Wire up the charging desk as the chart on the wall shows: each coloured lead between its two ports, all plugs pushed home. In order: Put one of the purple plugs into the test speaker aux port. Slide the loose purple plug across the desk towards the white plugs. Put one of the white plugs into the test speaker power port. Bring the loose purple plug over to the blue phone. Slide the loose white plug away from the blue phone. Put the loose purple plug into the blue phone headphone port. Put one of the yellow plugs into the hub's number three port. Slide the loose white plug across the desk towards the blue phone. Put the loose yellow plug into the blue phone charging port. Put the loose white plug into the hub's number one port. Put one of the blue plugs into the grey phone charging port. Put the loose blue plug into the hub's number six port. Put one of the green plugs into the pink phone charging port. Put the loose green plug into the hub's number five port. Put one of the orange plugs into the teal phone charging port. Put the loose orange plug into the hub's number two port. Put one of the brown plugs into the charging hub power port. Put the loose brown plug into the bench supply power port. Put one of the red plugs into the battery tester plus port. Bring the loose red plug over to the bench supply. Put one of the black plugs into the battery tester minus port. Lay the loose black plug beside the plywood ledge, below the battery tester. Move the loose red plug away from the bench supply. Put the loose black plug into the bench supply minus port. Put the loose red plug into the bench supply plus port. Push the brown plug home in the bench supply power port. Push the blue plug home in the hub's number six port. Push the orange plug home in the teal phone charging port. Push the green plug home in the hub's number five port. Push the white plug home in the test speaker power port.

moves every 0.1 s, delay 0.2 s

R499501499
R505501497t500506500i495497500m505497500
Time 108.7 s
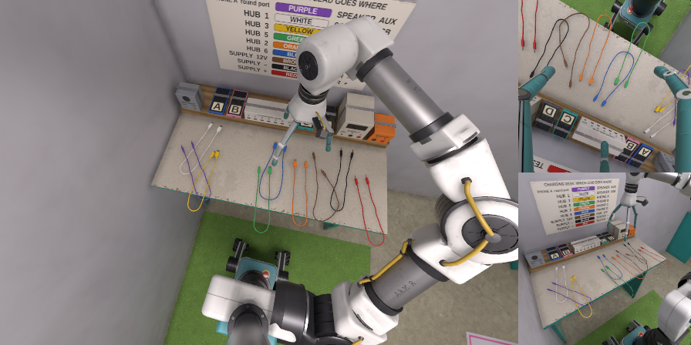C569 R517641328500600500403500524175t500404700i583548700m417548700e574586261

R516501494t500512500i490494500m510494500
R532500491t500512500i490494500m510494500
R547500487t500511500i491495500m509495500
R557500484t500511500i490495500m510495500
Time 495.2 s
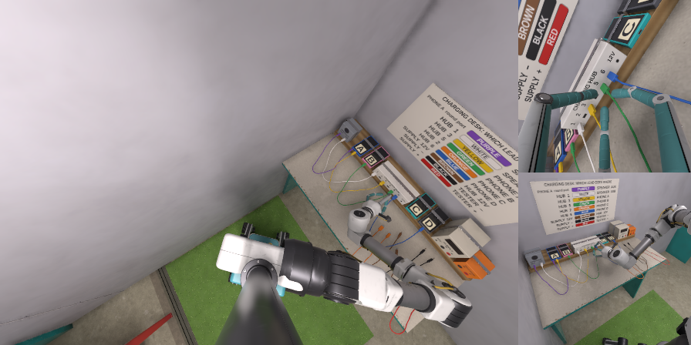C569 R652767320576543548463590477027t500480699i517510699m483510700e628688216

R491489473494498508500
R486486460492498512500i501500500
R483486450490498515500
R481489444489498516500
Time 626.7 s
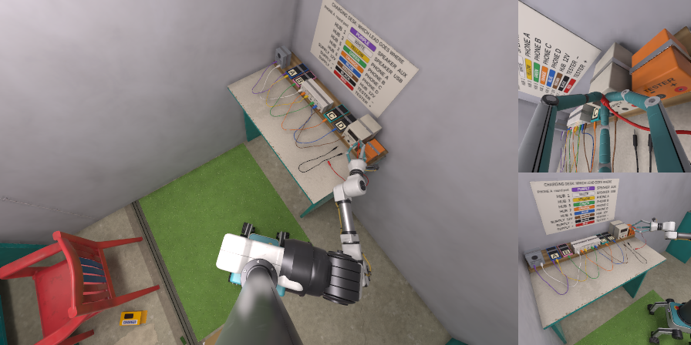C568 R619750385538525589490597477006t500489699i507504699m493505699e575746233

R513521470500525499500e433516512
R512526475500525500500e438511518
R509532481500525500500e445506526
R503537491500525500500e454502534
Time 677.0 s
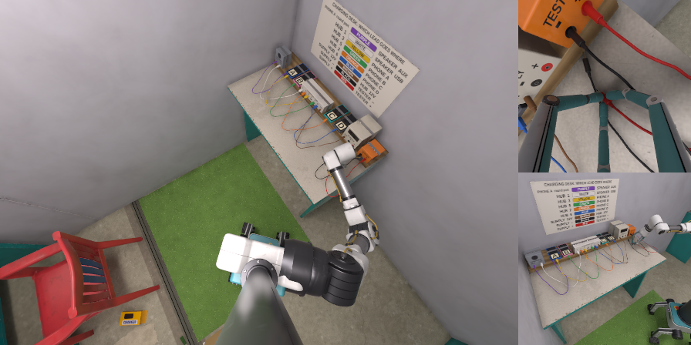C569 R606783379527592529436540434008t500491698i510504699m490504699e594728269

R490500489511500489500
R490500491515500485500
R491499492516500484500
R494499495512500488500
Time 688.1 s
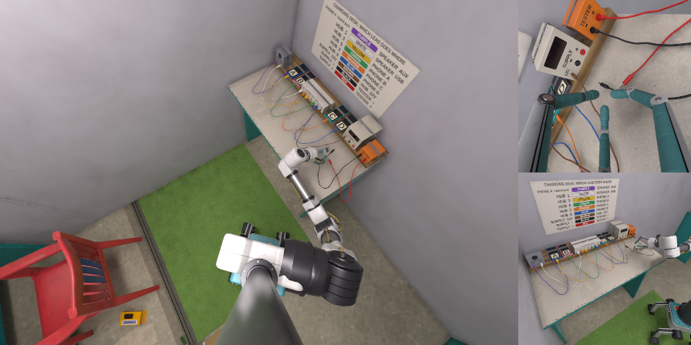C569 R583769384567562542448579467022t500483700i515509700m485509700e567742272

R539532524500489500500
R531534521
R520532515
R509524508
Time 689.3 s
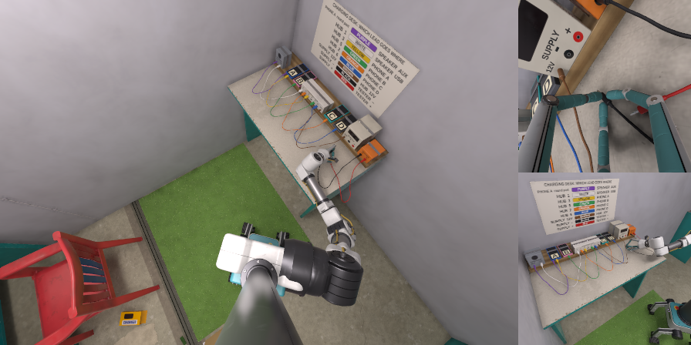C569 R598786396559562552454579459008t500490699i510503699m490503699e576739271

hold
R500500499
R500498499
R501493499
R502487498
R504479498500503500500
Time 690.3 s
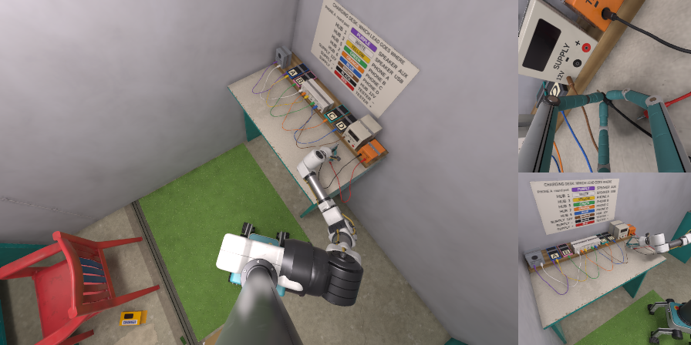C569 R600778395562562548452579461007t500491698i510504700m490504699e576738272

hold
hold
R512492507500506500500
R524486513501511500500
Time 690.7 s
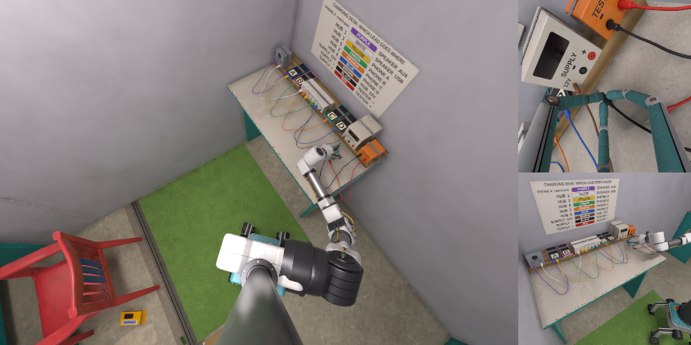C569 R601776395563562547451579463007t500491698i510504700m490504699e576738274

R528485516501511501500
R521493512
R511497506
hold
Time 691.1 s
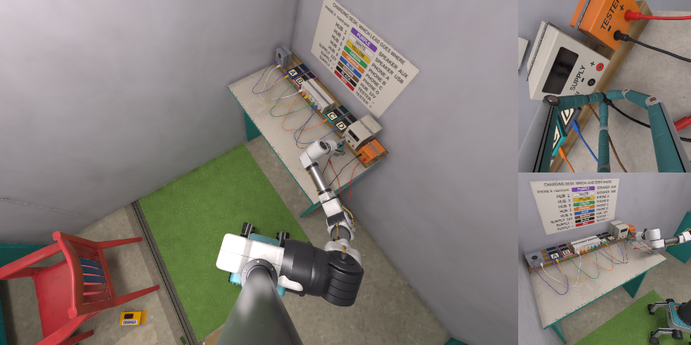C569 R609772398567562540447579468007t500491698i510504700m490504699e575734280

hold
R499500499500500499500
R499500499
hold
R500501500
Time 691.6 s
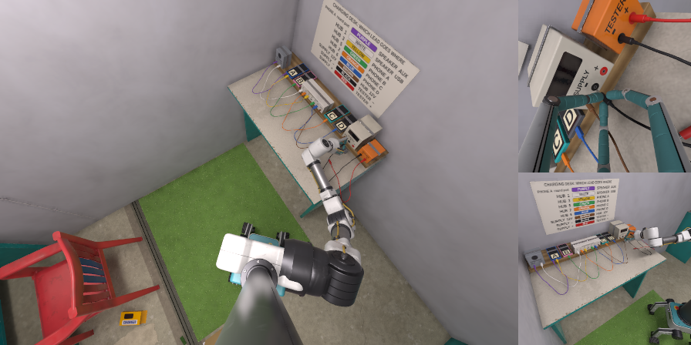C569 R611772399568562540447579469007t500491698i510504700m490504699e575734281

R502501501
R503502502
R505502502
hold
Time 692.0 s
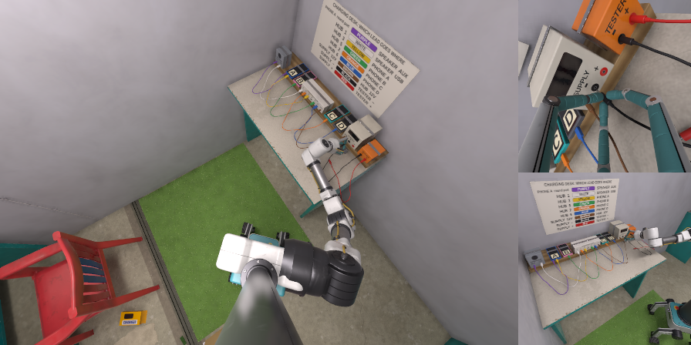C569 R611772399568561540447579469007t500491698i510504700m490504699e575734282

R502501500
R500500500
hold
hold
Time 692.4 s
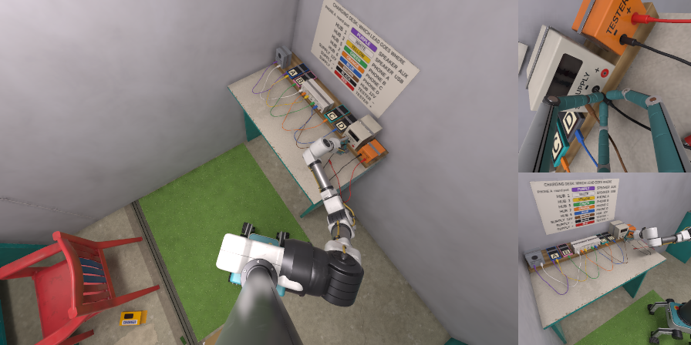C569 R613773400568561540447579469007t500491698i510504700m490504699e575733282

hold
R500500500
R501500501
R502500501
R502500502
R502500501
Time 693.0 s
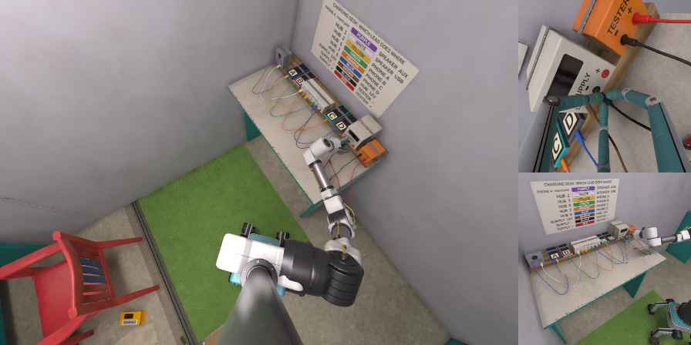C569 R613773400568561540447579469007t500491698i510504700m490504699e576733282

hold
hold
R501499501
R504499503
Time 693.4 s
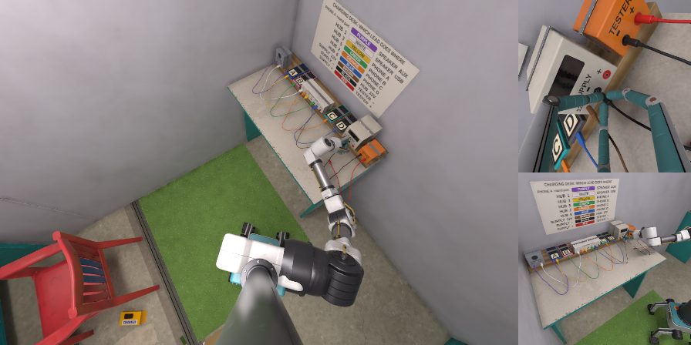C569 R614773401568561540447579469007t500491698i510504700m490504699e576733283

hold
hold
Rt500501500i497499499m502499499
hold
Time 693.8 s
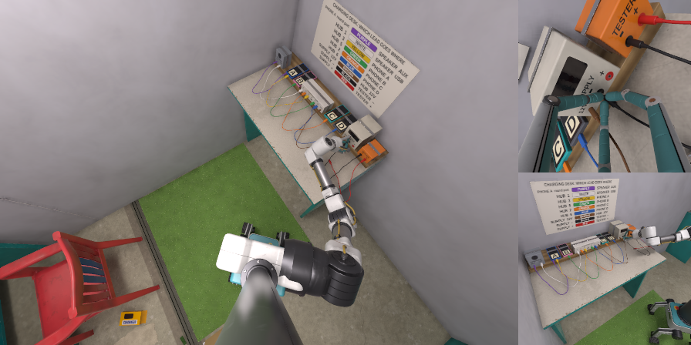C569 R615772402568561540447579469004t500491698i508504699m492504699e576732283

hold
Rt500498501i501501501m499501501
Rt500494501i505504501m495504501
R499499499t500491501i509506501m491506501
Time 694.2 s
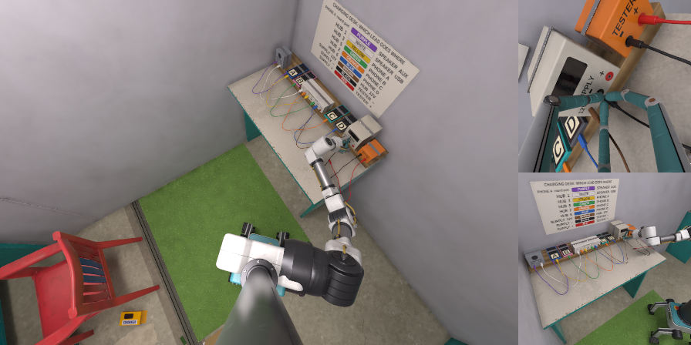C569 R615772402568561540447579469004t500492699i508504699m492504699e576732283

Ri506504500m494504500
hold
R499501499501500498500
R498504499505499493500
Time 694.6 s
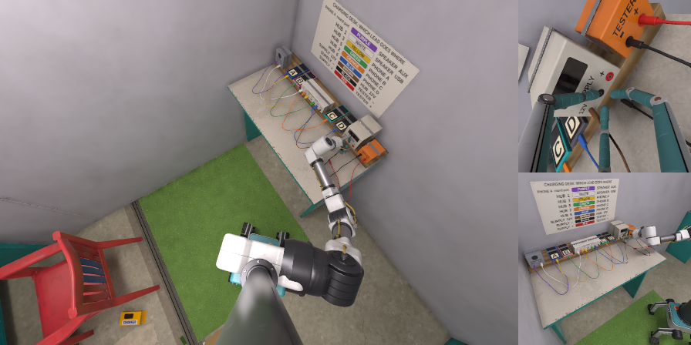C569 R615772402568561540447579469022t500483700i515509700m485509699e576732283

R497509498509497487500
R496512497512496482500
R495513497513495480500
R495514497513495479500
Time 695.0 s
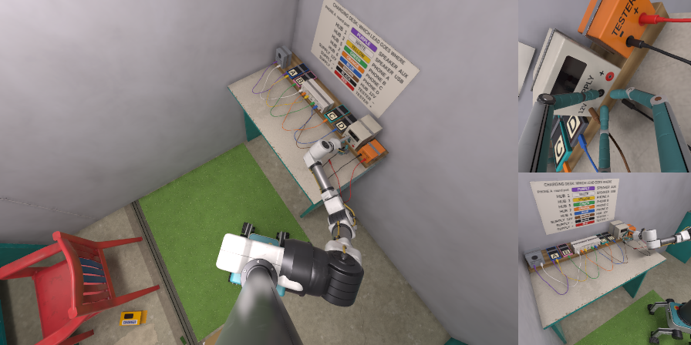C569 R615773402573550546457587474022t500483700i515509700m485508699e576734280

R495513498512495481500
R496510499508496486500
Rm500503501
R498502500m500503501
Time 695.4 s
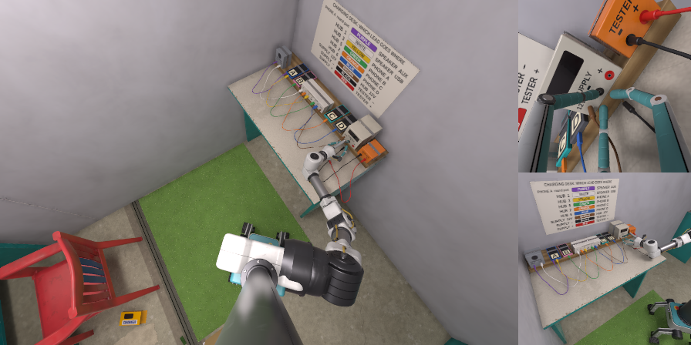C569 R614776402579527555478596485021t500483700i515509700m485507699e575736277

Rt500504500i497498500m502499500
Rt500506500i496498500m505497500
Ri496498500m505496500
Rt500506500i496498500m504497500
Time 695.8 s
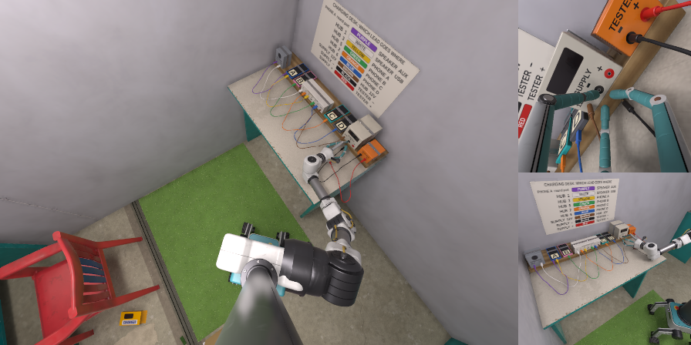C569 R614776402579524556480597486016t500486700i513507700m487508700e575736277

Rt500506500i496497500m505497500
Rt500506500i496497500m505497500
Rt500506500i496497500m505497500
Rt500506500i495498500m505497500
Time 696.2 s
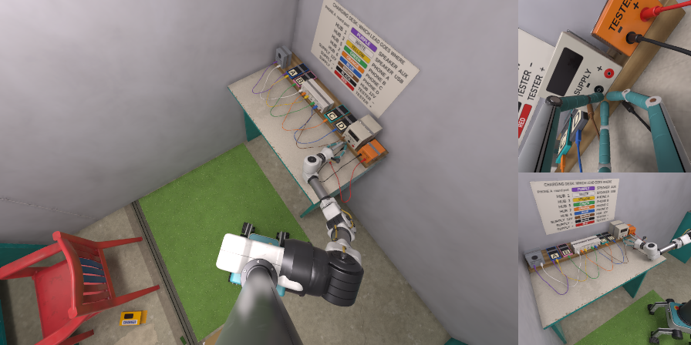C569 R614776402579524556480597486002t500494700i508504700m494504700e575736277

Rt500507499i495497499m506496499
Rt500506499i494497499m506495499
R499499499t500503498i496497498m505496497
R498498499501501500500t500502498i497498499m503497498
R498497498
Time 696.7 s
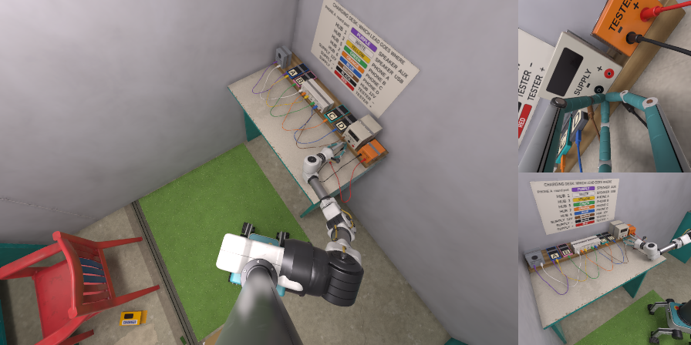C569 R614776402579524556480597486000t500496701i506504701m495504702e575736277

R497496498501502499500t500506498i492495497m508495497
R497496498t500507498m509494497
R497497498501502499500
R498497499t500506498i493496497m507495497
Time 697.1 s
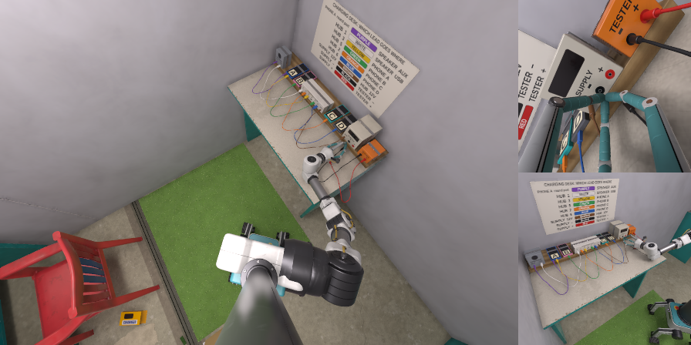C569 R614775401580523555480597487000t500495700i505503700m495504701e575736277

R498498499t500505498i494497498m506496497
hold
hold
Ri493496497
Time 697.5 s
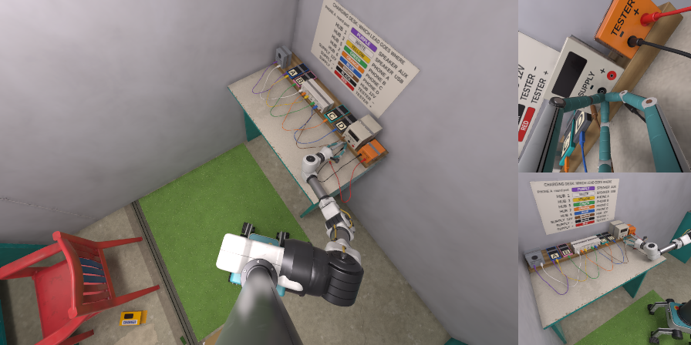C569 R614774401581523554481597488000t500495700i506503700m495504701e574736278

hold
Rm507496497
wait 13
Rt500504498
Ri494497497m506496497
Rt500505498i493496497m507496497
R499500499499500500500t500505498i493497497
R496499495496498504500t500500498i497499498m502499498
R494498492492496509500t500492499i505503499m494504499
R491496489490495513500t500487500i510506500m489507500
R490496488489494514500t500488501m490506500
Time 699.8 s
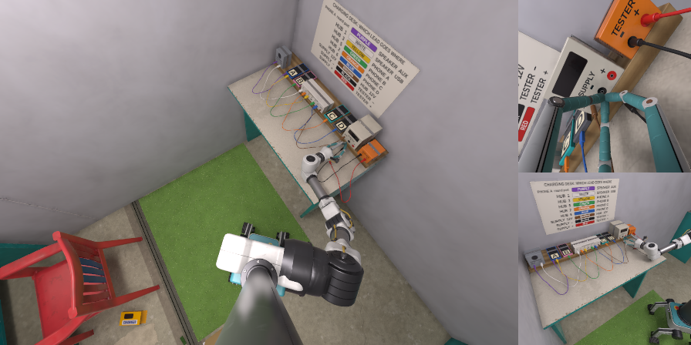C569 R613774400580526554479597485000t500494699i506503699m495504700e576737275

R490497488489494515500
R490496489488493515500t500499500m498500500
R490496489488494515500
R490496490489494513500
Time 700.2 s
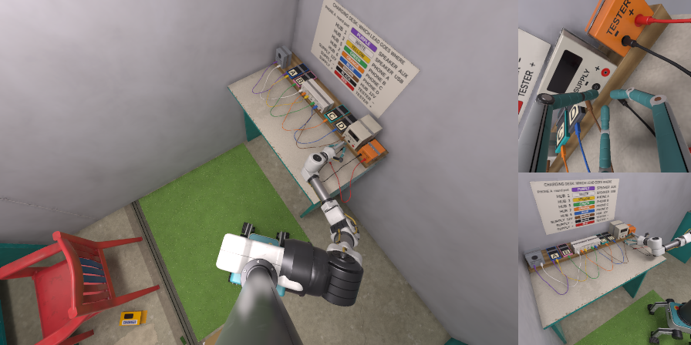C569 R610774397570545555465589472024t500481700i515509700m485510700e581737270

R493498493492496509500t500501500m501499500
hold
hold
R498500499500500501500
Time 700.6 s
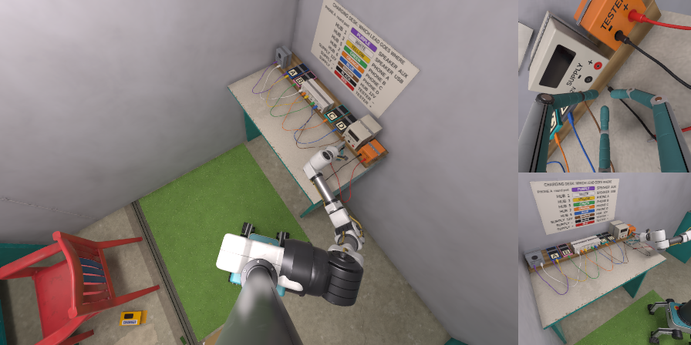C569 R606774394560560553455580459023t500482699i515509700m484509700e583736268

hold
hold
hold
R504504503
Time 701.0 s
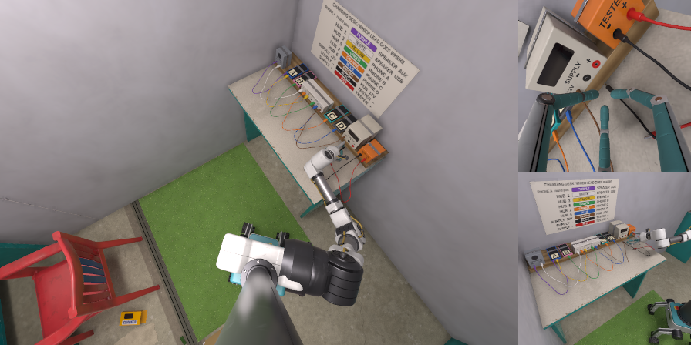C569 R606774394559562553454579459022t500482699i515509700m485509700e583736268

R510510507
R516517512
R518522514
R515523512
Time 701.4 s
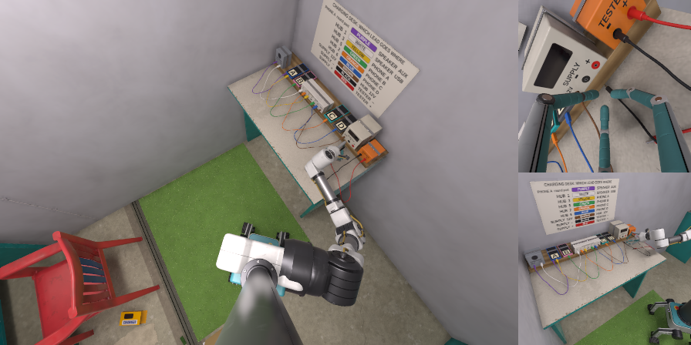C569 R609777396559562553454579459022t500482699i515509700m485509700e584735270

R510521508
R505516504
R502511501t500503500i497498500m503498500
R500507500t500505500i495497500m505497500
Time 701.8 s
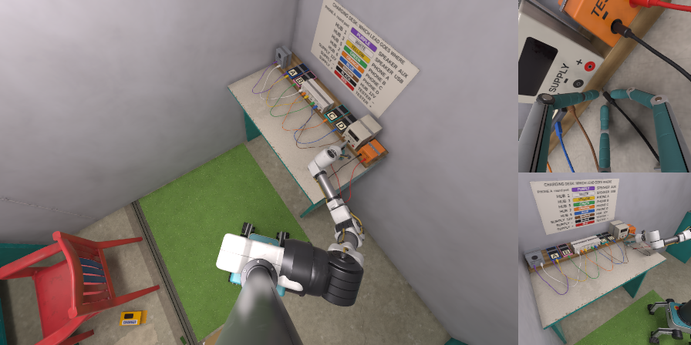C569 R613784399559562553454579459022t500482699i515509700m485509700e582735272

Rt500505500i495498500
R499504499t500505500i495498500m504499500
R499504499t500503499i496499499m504499499
Rt500501499
